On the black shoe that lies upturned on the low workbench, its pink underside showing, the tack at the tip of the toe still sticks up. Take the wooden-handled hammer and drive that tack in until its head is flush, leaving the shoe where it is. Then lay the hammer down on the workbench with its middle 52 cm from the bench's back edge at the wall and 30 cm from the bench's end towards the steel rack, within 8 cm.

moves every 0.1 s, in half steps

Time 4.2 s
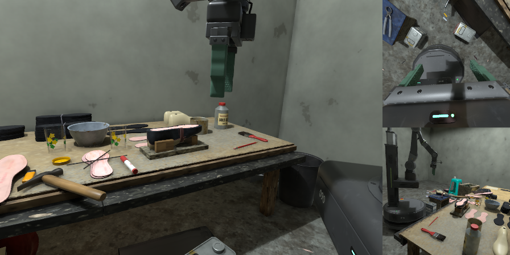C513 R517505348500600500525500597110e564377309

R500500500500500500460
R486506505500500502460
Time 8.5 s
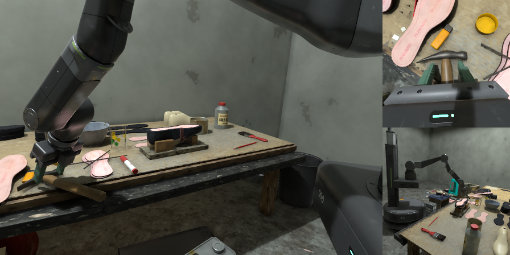C513 R403572391451585521539500592053e482452341

R496518500
R498512500
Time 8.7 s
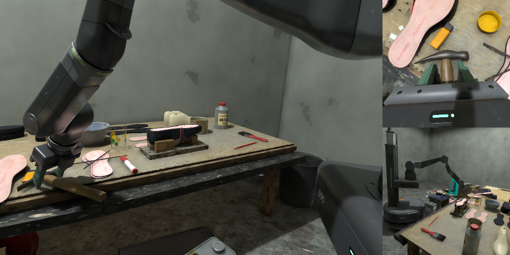C513 R403574391451585521539500592053e481455342

hold
R500500500
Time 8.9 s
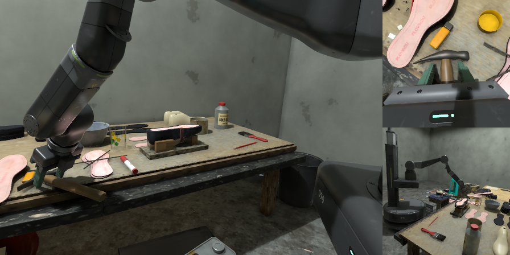C513 R403574392451585521539500592053e481455342

R500498500500500500460
R500498500500500500460
R500498500500500500460
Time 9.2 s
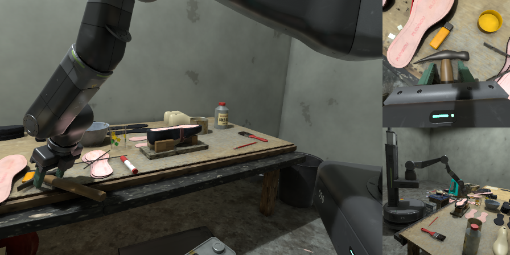C513 R403574392451585521539500592053e481456342

hold
hold
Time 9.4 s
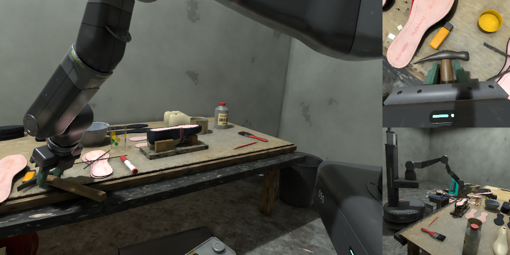C513 R403574392451585521539500592029e481456342

R502498498500500500464
hold
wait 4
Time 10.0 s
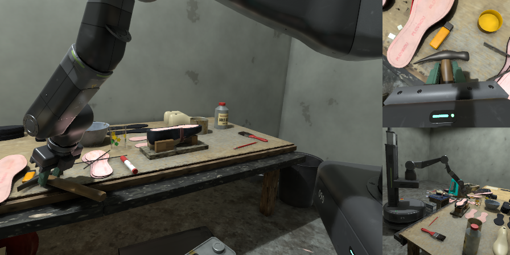C513 R403574392451585521539500592028e481456342

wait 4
R506474498
R512448496500500502500
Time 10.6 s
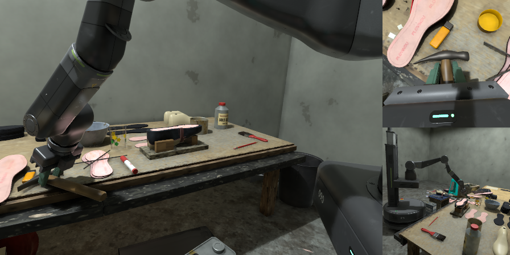C513 R403573391452585520539500592028e481454342

R522418497496502504500
R534404499492504506500
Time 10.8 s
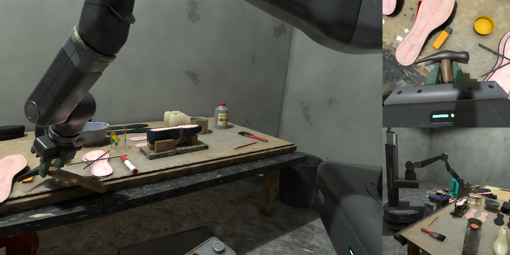C513 R405565391451585520539502592028e484446341

R542398502488506510500
R546402506484508513500
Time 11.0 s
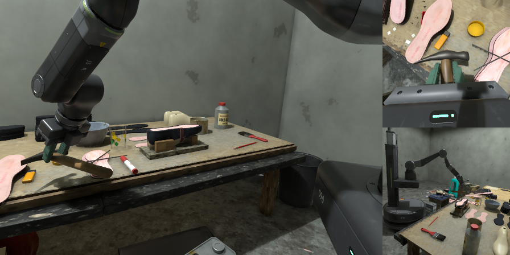C513 R410554391448583518541507591028e489436342

R551408516480510513500
R557414526477510515500
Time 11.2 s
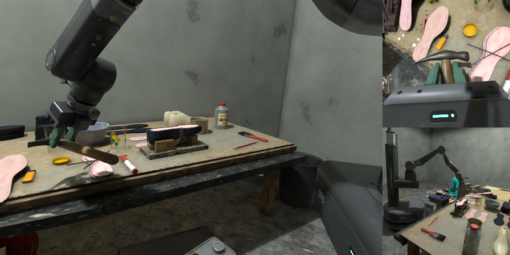C513 R415544393444582514544515588028e495427344

R561428538475512517500
R566442550475512519500
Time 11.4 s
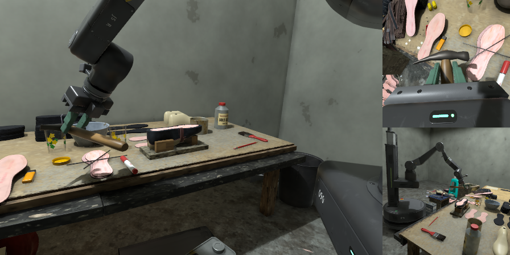C513 R422537396440579509547526584028e503420348

R568454562475512519500
R571460567475512519500
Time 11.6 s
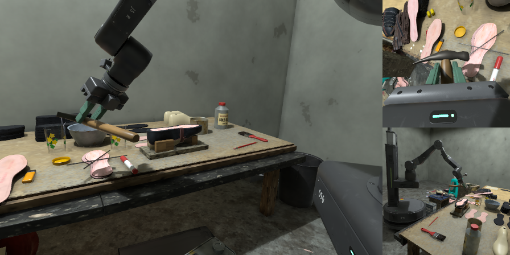C513 R429532403435575505548537579028e510417354

R571464567473512519500
R569464570473514521500
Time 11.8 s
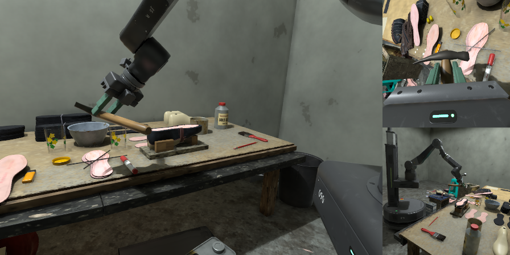C513 R437528410430571500549548573028e517416360

R569464570475514521500
R571464567475512519500
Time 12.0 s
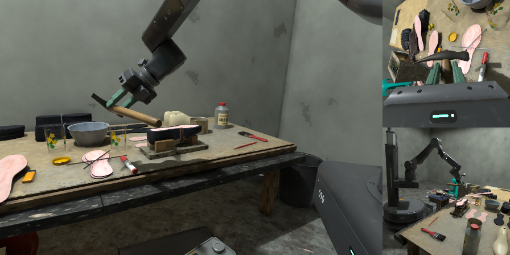C513 R444525418424565498548559565028e523416366

R571466567475512519500
R571470569475514519500
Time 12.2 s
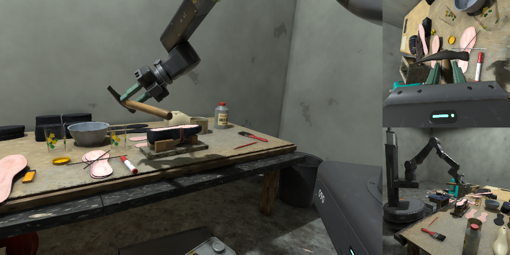C513 R452521425420559495547568556028e530416372

R571478569475514519500
R573486569475512521500
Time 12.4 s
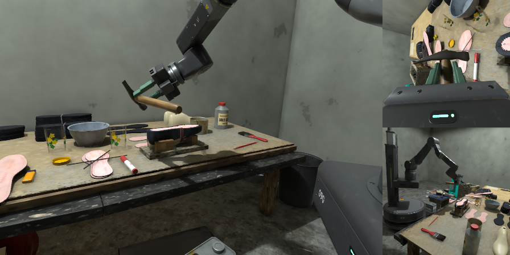C513 R460519433415553494545576547028e536418377

R573496569475512521500
R573500571475514519500
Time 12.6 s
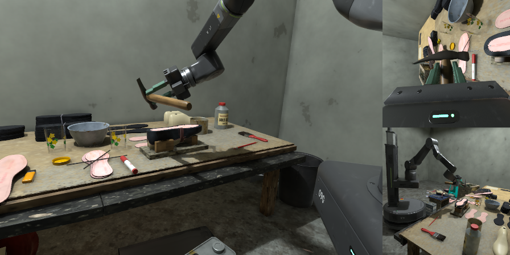C513 R468519441411546493540584537028e542422384

R573504571477512519500
R573506569477512519500
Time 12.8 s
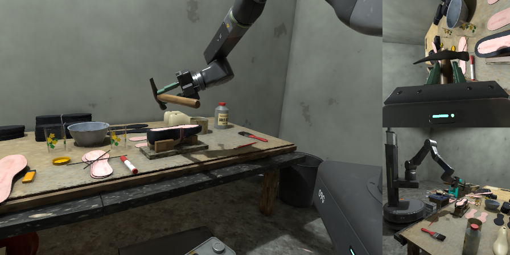C513 R476519449408539494536589527028e547428390

R573506569475514519500
R573504571475514519500
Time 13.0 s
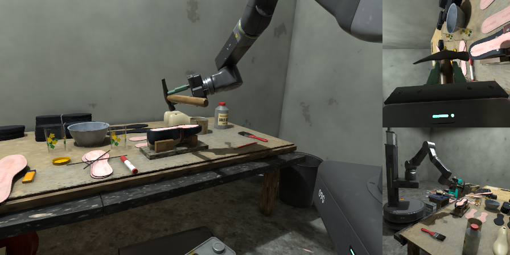C513 R484520456405532495530594517028e553433395

R575506571477512519500
R575506571477512519500
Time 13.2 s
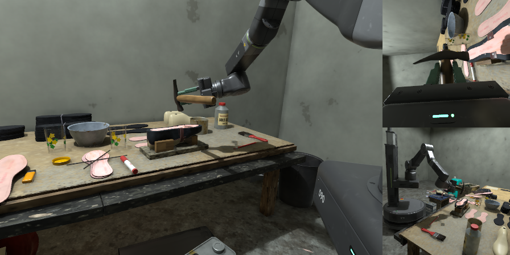C513 R492521464403525497524597506028e559440400

R575504571477514519500
R571504569477512517500
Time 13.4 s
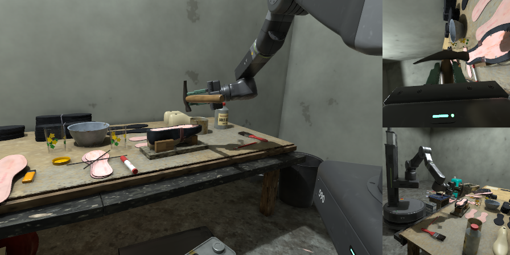C513 R500522472402518500518598496028e565447403

R556502554483510515500
R537502537488508510500
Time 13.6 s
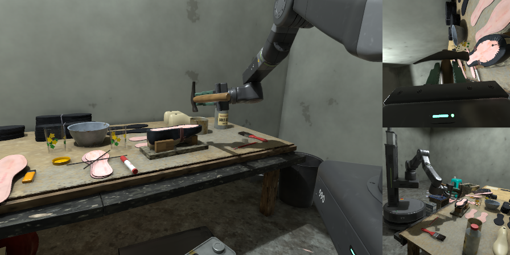C513 R507523479401512502512599488028e569453406

R519498517494504506500
hold
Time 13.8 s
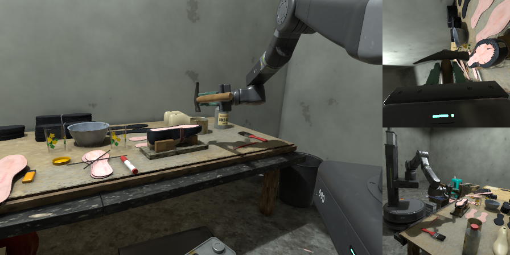C513 R509523481401510503509598486028e571456407

hold
hold
hold
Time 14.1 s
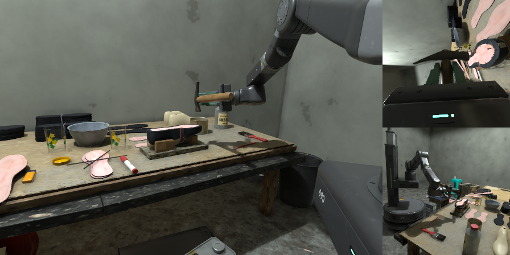C513 R509523481401510503509599486028e571456407

R498528502500502500500
R494556504
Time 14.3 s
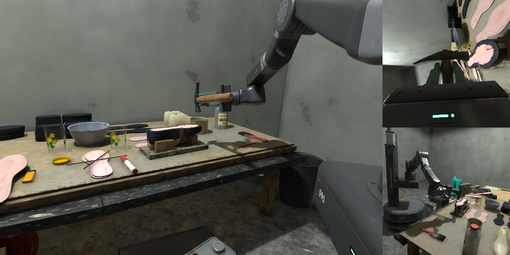C513 R509525482401510504509599486028e571458407

R496556502498502500500
R500534500
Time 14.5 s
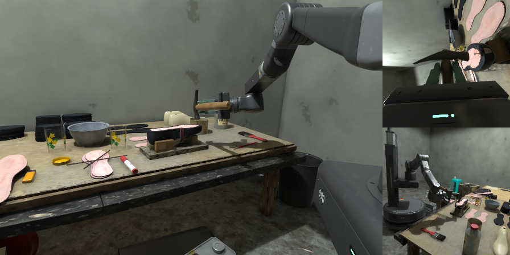C513 R508533482401510504509598485028e570463408

R502518498
R500510500
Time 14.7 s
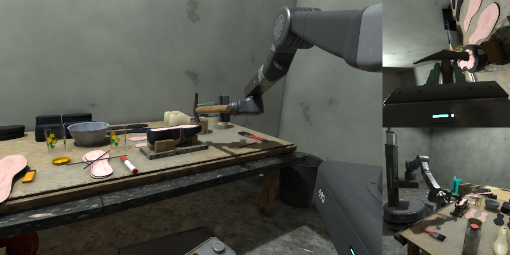C513 R508535482401510505509598485028e570465409

R498504502
R498504502
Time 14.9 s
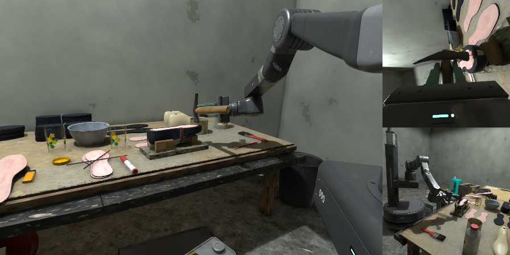C513 R508535483401510505509598485028e570466409

R496506502500500500500
R496506504
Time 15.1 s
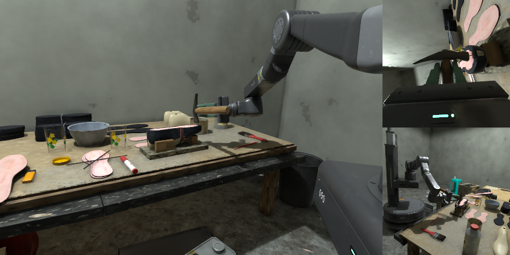C513 R508536483401509505509599485028e570467409

R496510504
R496512502
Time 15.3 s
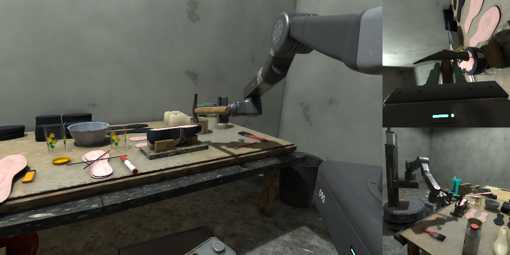C513 R507536484400509505508599486028e570469409

R498518500
R498524500
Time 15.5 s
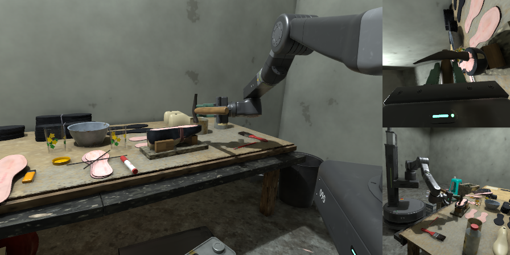C513 R507536484400508504508599486028e570470409

R500530498
R500536496
